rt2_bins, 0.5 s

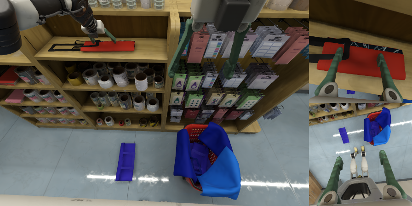R 423 -101 1278, 0 0 -100, 0 -100 0, 124. L 920 340 1088, 60 3 -80, 6 -100 0, 116. Camera 173 3 1484, 58 2 -81, 4 -100 0

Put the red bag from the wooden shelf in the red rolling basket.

0 128 128 128 128 128 128 0 128 127 127 128 128 128 16
